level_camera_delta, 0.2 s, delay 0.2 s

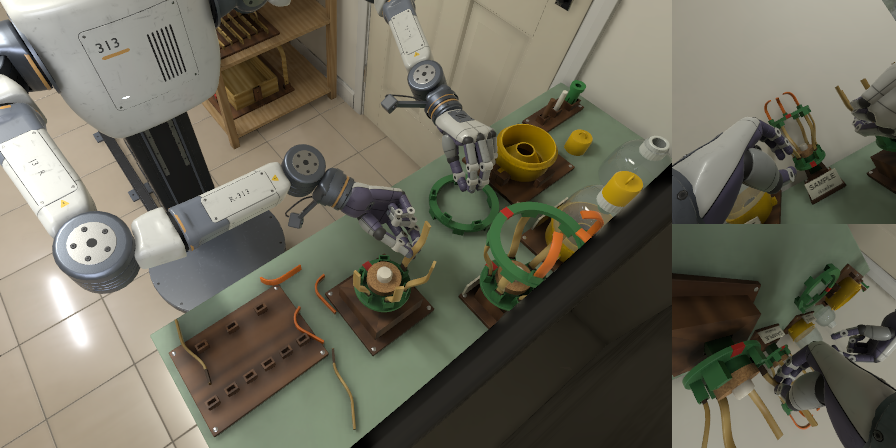R 122 670 372, 58 8 -81, 70 47 54, 0, tips 15 41 123, 24 53 125, 6 53 125, -10 43 56, -22 41 51. L 240 659 502, 19 65 -74, -34 75 57, 16, tips 15 -31 124, 24 -63 126, 6 -62 125, -10 -40 66, -21 -39 60. Base. Camera 812, 0 85 53, 100 0 0

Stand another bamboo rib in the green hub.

R500510500t509550461i492470482m497472480r500500500l500500500 L500500500500500500499t499500499i500500500m500500500r500500499l499500499 B500500500
